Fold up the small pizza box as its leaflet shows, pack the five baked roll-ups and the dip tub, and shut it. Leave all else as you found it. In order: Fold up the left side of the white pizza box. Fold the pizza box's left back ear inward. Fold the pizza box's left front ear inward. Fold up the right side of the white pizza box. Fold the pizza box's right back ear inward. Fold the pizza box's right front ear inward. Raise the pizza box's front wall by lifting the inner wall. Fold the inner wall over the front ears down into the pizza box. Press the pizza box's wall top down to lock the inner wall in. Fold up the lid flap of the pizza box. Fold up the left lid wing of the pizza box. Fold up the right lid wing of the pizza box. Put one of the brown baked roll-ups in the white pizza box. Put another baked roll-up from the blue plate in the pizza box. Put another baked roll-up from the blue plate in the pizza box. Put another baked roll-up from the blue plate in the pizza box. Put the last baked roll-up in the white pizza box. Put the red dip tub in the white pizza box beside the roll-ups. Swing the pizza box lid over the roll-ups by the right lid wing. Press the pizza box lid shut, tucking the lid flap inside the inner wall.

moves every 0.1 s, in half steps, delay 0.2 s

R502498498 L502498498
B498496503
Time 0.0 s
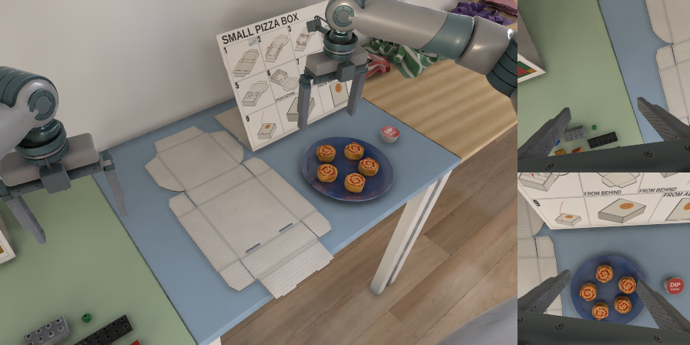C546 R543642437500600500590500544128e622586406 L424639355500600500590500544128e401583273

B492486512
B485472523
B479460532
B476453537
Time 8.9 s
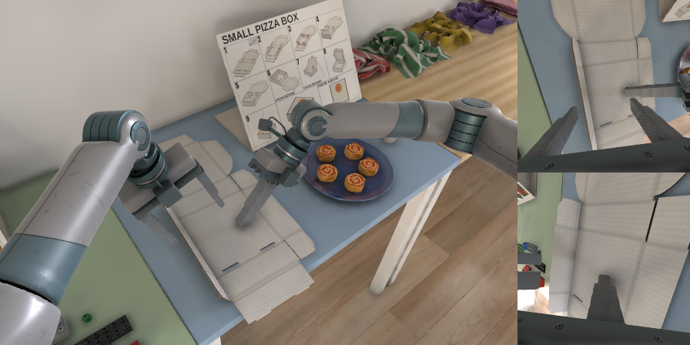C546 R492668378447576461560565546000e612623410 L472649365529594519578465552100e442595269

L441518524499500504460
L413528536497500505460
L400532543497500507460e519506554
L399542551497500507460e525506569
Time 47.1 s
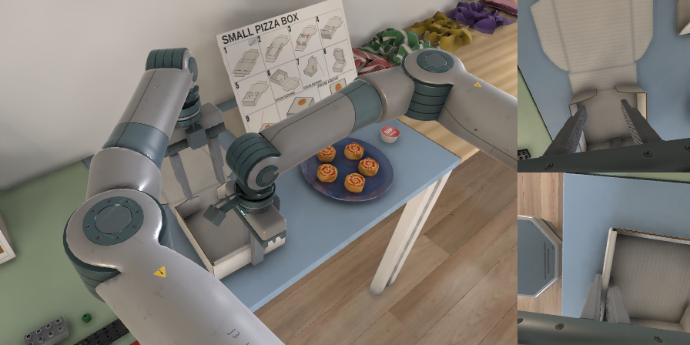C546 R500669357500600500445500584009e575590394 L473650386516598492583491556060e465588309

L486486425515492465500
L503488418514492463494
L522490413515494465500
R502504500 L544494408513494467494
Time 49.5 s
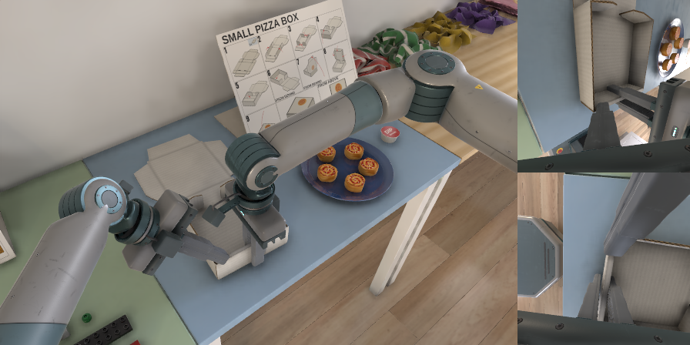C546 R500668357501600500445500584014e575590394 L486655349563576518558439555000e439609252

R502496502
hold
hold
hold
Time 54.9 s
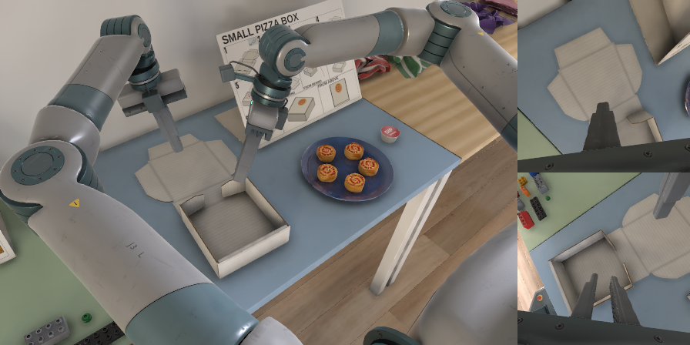C546 R492642389470594481505522597024e593582429 L456646415522598498594479525000e439589330

hold
hold
hold
hold
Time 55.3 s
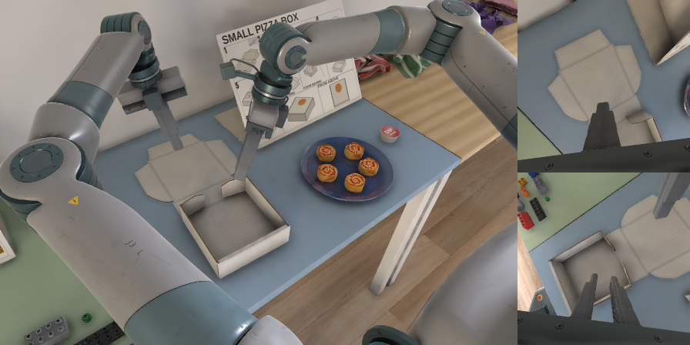C546 R492641389470593481505522597024e592582430 L456645415522598498595479525000e438589331

hold
hold
hold
hold
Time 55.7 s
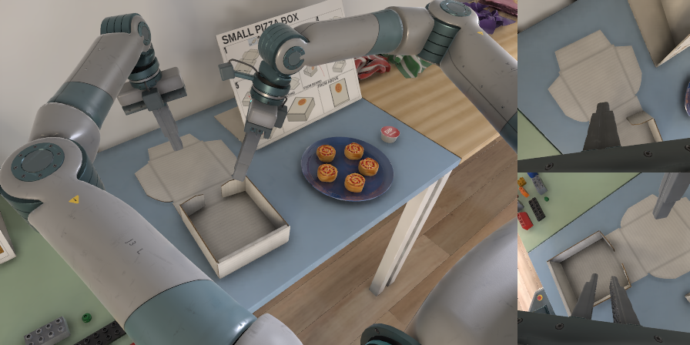C546 R492641389470593481506522597024e592583430 L456646415522598498595479525000e438589331

R488506512495510505476 L497502505502514502540
R474514527489522510500 L491508510503526504540
R465520536484530513500 L488512514503536504540
R464520538482530515500 L486512514503538506540
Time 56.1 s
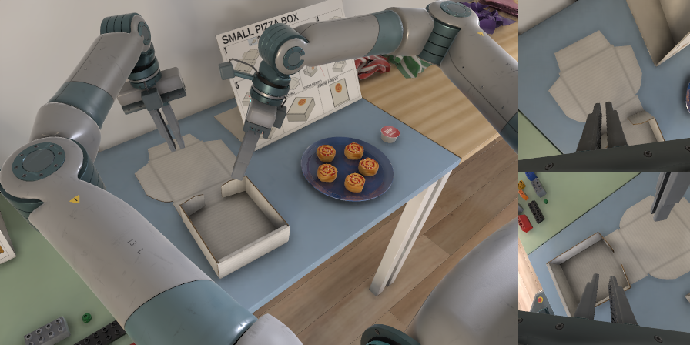C546 R490642391468593480509524597004e592583430 L456646416521598498596480521024e438589332

R464518538482530515500 L486510514505538505540
R464518538484530515500 L486510514505538505540
R464518538484532515500 L488510514505538505535
R464518538484532515500 L486512514505538505500
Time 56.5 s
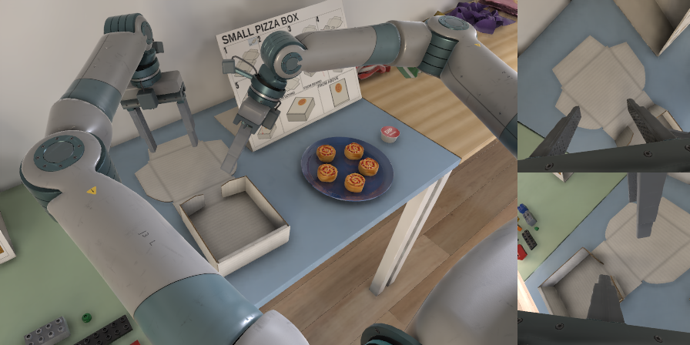C546 R483646398457587477524535590000e595591432 L453648419518598495598482497103e442590336

R464518540484532515500e511536502 L486512514505538505500
R464518538484532515500e506534501 L486512516505538505500
R466518538484530515500e508534501 L486510514505538505500
R467516536484530515500 L486510514505536505500
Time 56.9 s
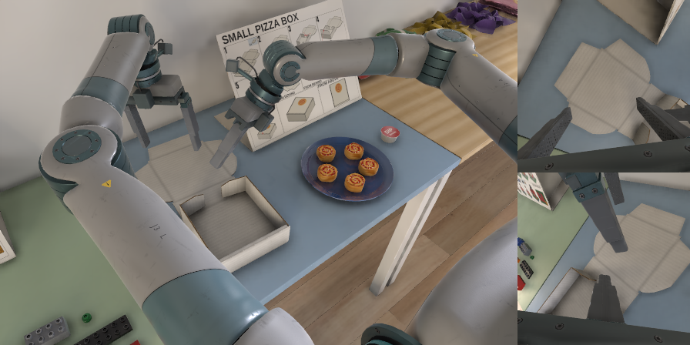C546 R477650405445581478537547580000e598598433 L450651422514599494595485473124e446591340

R472512529484532515500 L486510514505536505500
R477512522484532515500 L486510514505538505500
R480530524490524512500 L488510512505538505500
R478550528495514507500 L489508510505538505500
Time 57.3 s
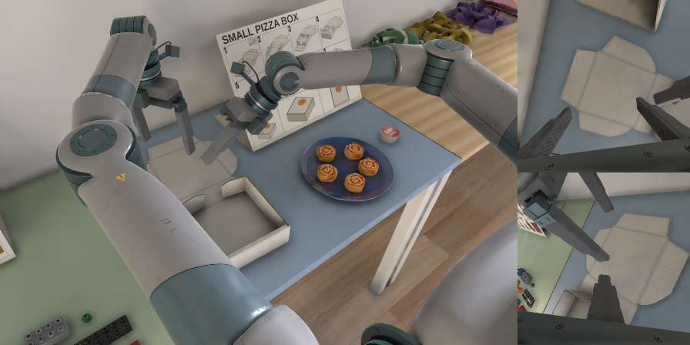C546 R471653411435573482547558566000e599603433 L447653425510599494586488451124e450591343

R483564521 L491508510505538505500
R489564510 L493506507505538505500
R496552503 L493508507505536505500
R497538496 L493510507505534503500e514502510
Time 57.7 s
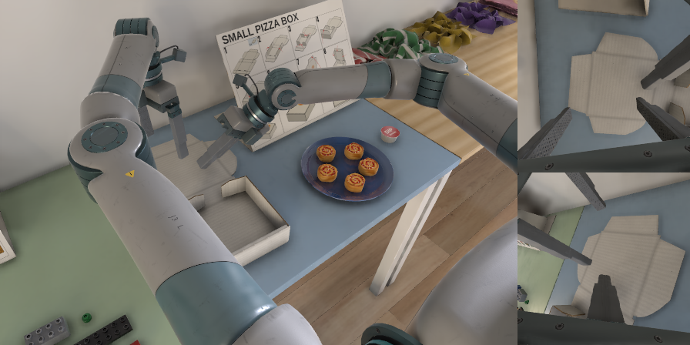C546 R467662416430570485550563560000e599610432 L445655427506600495572492431124e452592346

R488520488e485512494 L490522512503528504500
R477512481500500500500e472506492 L486532516503520504500
R479514483 L486544514502512502500
R488518490 L489548510
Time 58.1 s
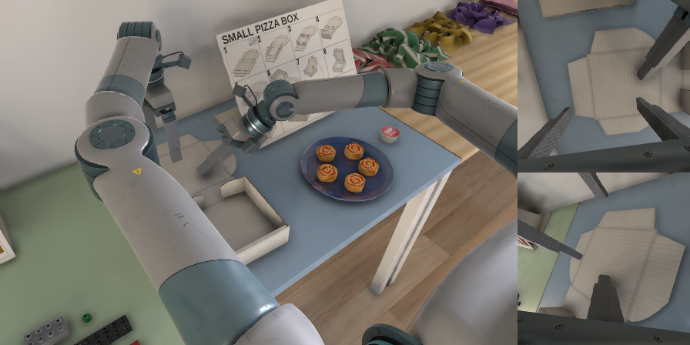C546 R466667415430569486550563560000e599615431 L444658430503600496557495418124e454592347

R497518494 L494532503
hold
L500502498
hold
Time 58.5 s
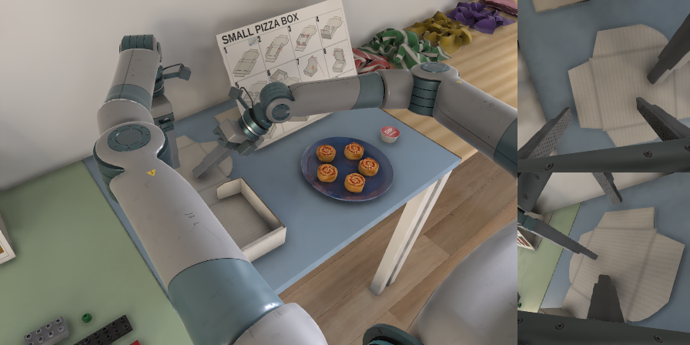C546 R464667414429569485549563560000e596615431 L442665432502600497554496416124e458597350

hold
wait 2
L497500496
hold
hold
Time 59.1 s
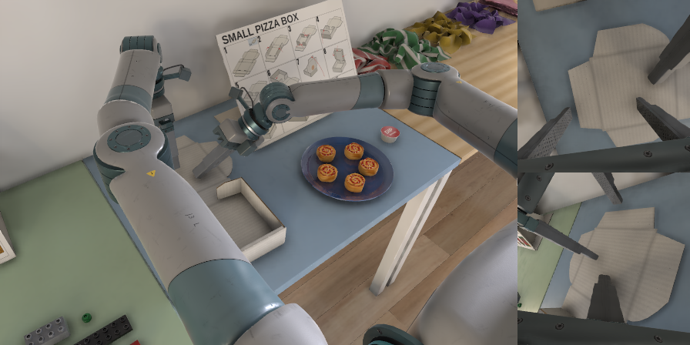C546 R464667414429569485549563560000e596615431 L442665432502600497554496416124e457597350

hold
L502514498500498500500
L504528497
L505528493500498500500
L506516489
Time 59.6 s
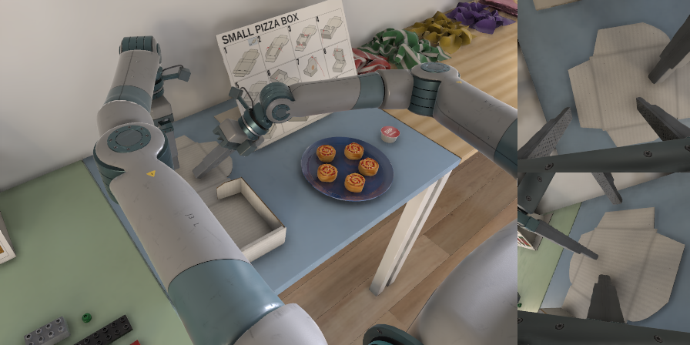C546 R464667414429569485549563560000e596615431 L442666432502600497554496416124e457597350

L509506482
L514504475
L513498478498500498500
L509492482
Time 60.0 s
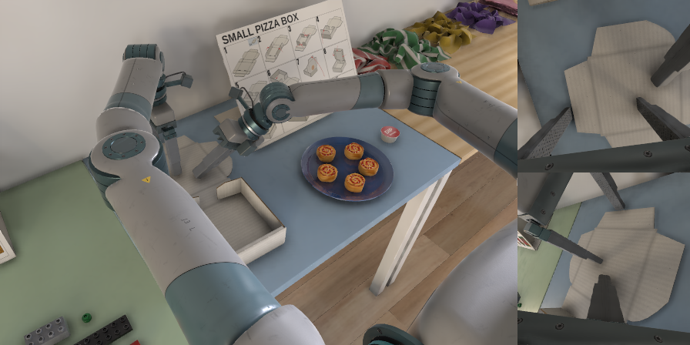C546 R464667414429569485549563560000e596615431 L443669431501600498555497417125e455599348

L512484486
L514480486
L516474483497502496506
L519470479
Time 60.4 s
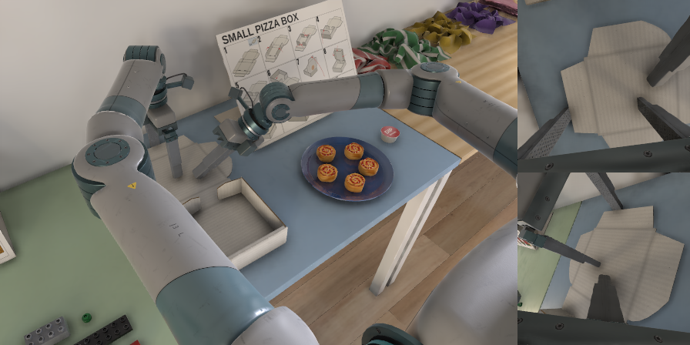C546 R464667414429569485549564559000e596615431 L443668429501600498556498417128e451599345

L522470474
L525472470
L527480465e486486488
L528488463e483490483
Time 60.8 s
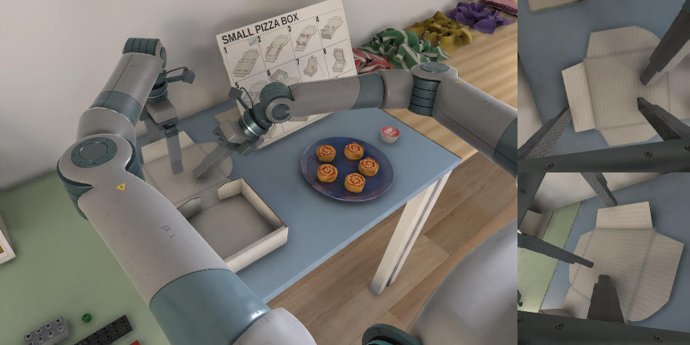C546 R464667414429569485549563559000e596615431 L444663427500600499556500417127e448596342

L524494464
L523500466
L520506470
L514506475
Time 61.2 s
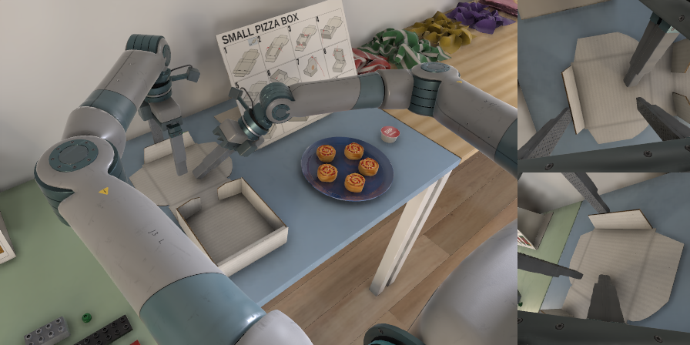C546 R464667414429569485549564559000e596615430 L449660421501600498555497417125e443594337

L503494493
L490478514
L477472534498500500510
L472474541
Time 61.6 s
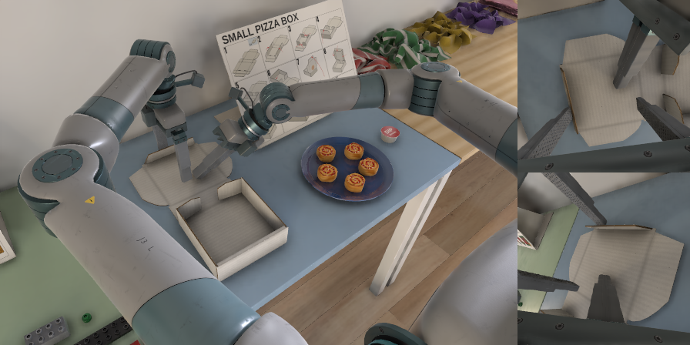C546 R464667414429569485549564559000e596615430 L451660417502600497555497416124e440594334

L479472532500500500496
L488468516
L494474503
hold
